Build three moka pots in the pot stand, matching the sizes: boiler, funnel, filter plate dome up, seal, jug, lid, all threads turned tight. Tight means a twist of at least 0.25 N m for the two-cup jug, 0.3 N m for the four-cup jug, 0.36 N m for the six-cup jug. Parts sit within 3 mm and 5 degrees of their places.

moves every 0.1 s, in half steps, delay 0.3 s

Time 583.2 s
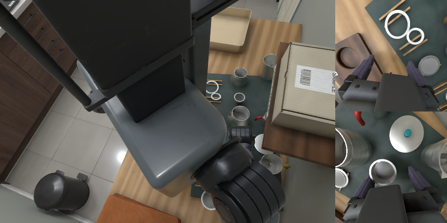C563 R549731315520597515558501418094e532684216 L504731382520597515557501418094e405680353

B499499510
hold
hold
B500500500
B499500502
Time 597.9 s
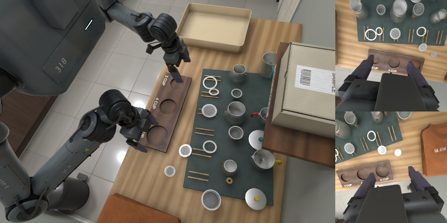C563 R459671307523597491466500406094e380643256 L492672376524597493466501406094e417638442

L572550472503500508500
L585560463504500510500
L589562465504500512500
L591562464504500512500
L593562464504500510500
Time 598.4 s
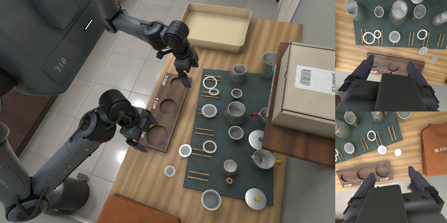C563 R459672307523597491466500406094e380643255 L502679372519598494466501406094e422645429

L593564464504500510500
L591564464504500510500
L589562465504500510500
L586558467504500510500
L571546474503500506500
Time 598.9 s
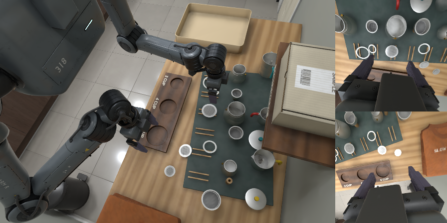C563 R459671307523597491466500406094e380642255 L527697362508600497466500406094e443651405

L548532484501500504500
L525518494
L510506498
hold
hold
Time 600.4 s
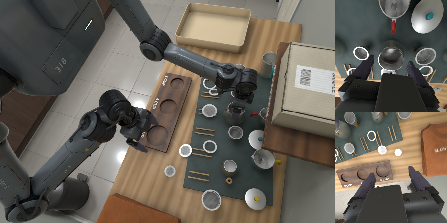C563 R459671307523597491466500406094e380643256 L548718353500600500467500406094e467644388

L500510500500500500477
hold
hold
hold
hold
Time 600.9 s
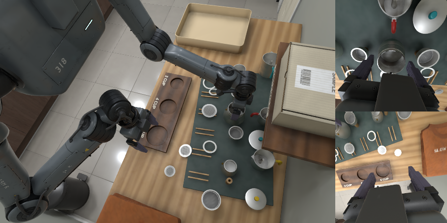C563 R459671307523597491466500406094e380643256 L548721354500600501467501406094e468644388

hold
hold
L500500500500500500494
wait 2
R510510488500500502500 L496484499
R524522476501500504500 L483468497
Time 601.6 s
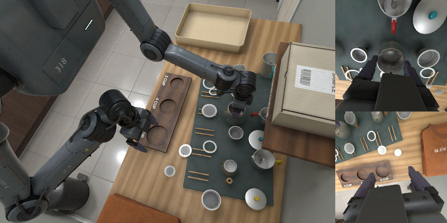C563 R459671307523597491466500406094e380643256 L548721354500600501467501406075e468644388

R544536462503500506500 L453458488
R560550445503500508500 L418460481
R566560436503500508500 L394474475
R572562431501500508500 L388490474
R573564429501500508500 L386500472
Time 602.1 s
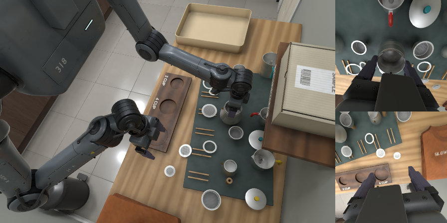C563 R468679299519598493466500406094e377646266 L538713351500600501467501406075e458648392

R576562431503500508500 L386504472
R574562431504500510500 L384504471
R576562431501498508500 L386504472
R576560431501498508500 L386504472
R576560431501500508500 L386506472
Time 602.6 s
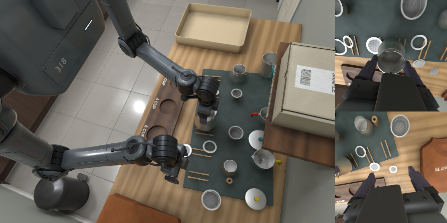C563 R488697280510599497466501406094e392651285 L506713344501600501467501406075e440651404

R574558433503500508500 L386506472
R567554438503500508500 L388504472
R551540453501500506500 L388504474
R533524468 L399504476
R518512485 L422502481
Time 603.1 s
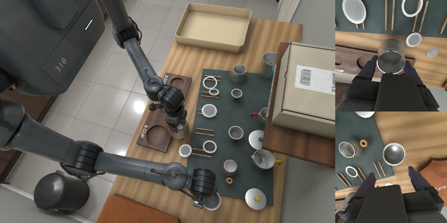C563 R505712263502600500466501406094e413649284 L478714337501600501467501406075e435650413

R507502495500500500500 L451500488
L479500493
hold
R500500500
hold
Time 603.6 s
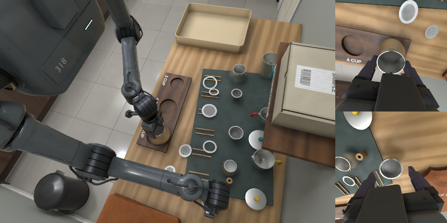C563 R511717258500600500466500406094e426645280 L456715332500600501467501406075e436650417

hold
L500498500
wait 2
L490506504500502500500
L481512507
L483516507
L494516503
L502520500
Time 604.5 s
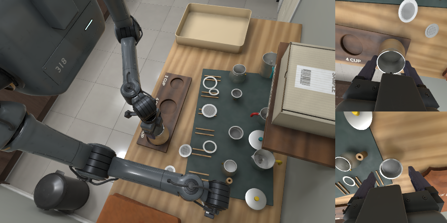C563 R512717258500600500466500406094e425645280 L455716332500600501466501406075e436650417

L500522498
L500518500
L502508500
hold
hold
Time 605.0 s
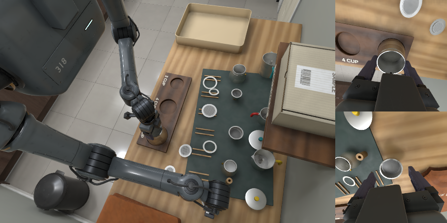C563 R511717258500600500466500406094e425645280 L453721333500600501466501406075e433649417

L500502500500500500512
hold
hold
hold
hold
hold
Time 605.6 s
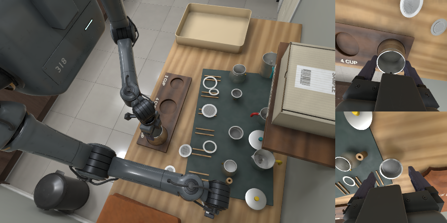C563 R512717258500600500466500406094e425645280 L453722333500600501466501406076e432649416

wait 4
R500510500
R498520500
R498522500
R500520500
R500520500
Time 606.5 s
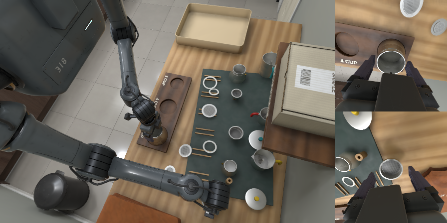C563 R511719258500600500466500406094e426645280 L453722333500600501466501406087e432649416

R500520500500500500478
R500512500
hold
hold
hold
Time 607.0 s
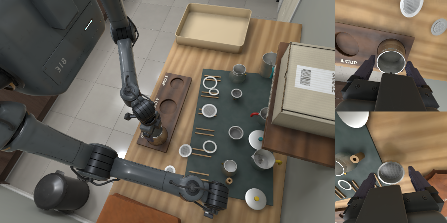C563 R511724258500600500466500406094e427645280 L453722333500600501466501406087e432649416

R500500500500500498497
hold
hold
hold
hold
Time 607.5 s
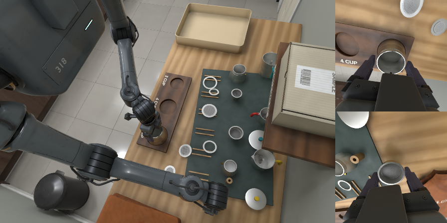C563 R511724258501600500466500406074e427645280 L453722333500600501466501406087e432649416

R495486509 L503484504
R489472520 L512466512
R472466549 L535454537
R456466578 L559450559
R447466596500500502500 L571458575
R445462596 L580472580
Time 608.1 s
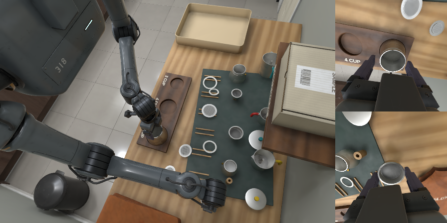C563 R509720261501600500466500406074e424646281 L455718335500600500466500406087e433649418

R443462595 L585480581
R441464597 L585484583
R443464597 L585486583
R445462596 L585486583
R443462597 L583486582500498498500
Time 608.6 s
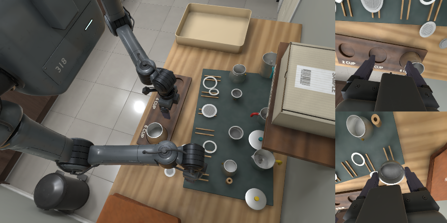C563 R493709290500600500466500406074e402651287 L479708358500600500466500406087e424646427

R441464593 L578488576
R436466592 L558492555
R432470588 L538494534
R422478580 L519498515
R416492567 L505500503
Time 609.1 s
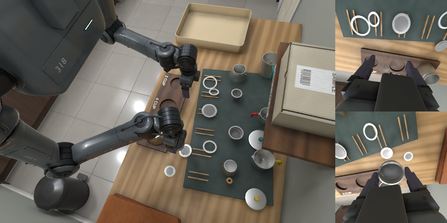C563 R478699313500600500466500406074e394651284 L498704378500600500467500406087e418647419

R426532545
R447568525
R471570509
R490548502
R500524500
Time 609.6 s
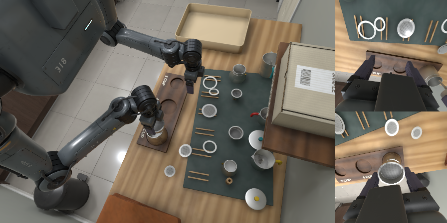C563 R457703331500600500466500406074e386649276 L502704381500600500467500406087e419647416

hold
hold
hold
hold
hold
hold
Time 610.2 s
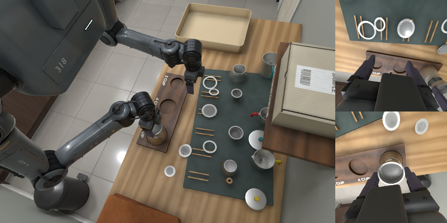C563 R456709332500600500466500406074e384649277 L502704381500600500467500406087e419647416

R494502503498500500500
R488504504
R492504501
R496506501
R498514500
R500522500
R500524500
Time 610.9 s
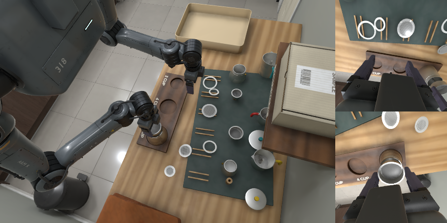C563 R454711332500600499466499406074e385649276 L502704381500600500467500406087e419647416

R500524500
R500526500
R500524500
R500516500
R500508500
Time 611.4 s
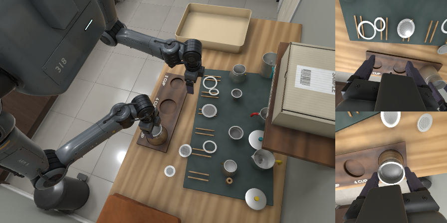C563 R454716332500600499466499406074e384649277 L502704381500600500467500406087e419647416

R500504500
hold
hold
R500500500500500500512
hold
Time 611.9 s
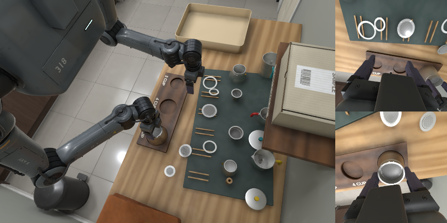C563 R454720332500600499466499406074e384649279 L502704381500600500467500406087e419647416

hold
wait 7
R502488489 L511514490
R504478473 L523532478
R506474438 L539556457
R510476411 L552578445
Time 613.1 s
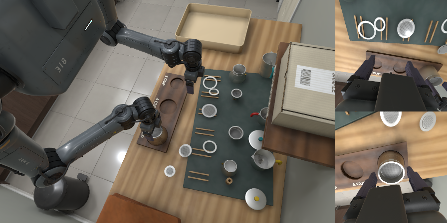C563 R454720332500600499466499406086e384649279 L502704381500600500467500406087e419647416

R511478395 L557586438
R512478391 L555582440
R512480389 L543562454
R511480387500500500500 L528538471
R512480389 L512518488
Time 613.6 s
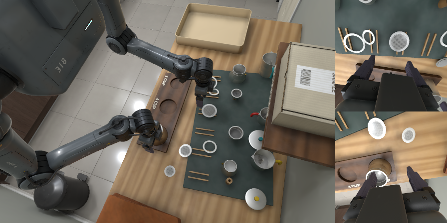C563 R456713314500600500466500406086e375647277 L513721369500600500467500406087e432650404

R512480391 L504506497
R512480392
R512482401
R510486425
R509490454
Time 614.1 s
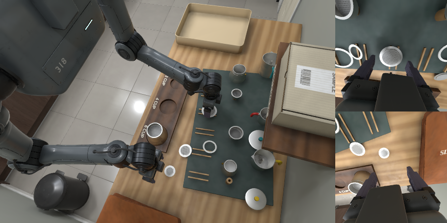C563 R459708283500600500466500406086e369646289 L520731362500600500467500406087e441650397

R505496479
hold
hold
hold
hold
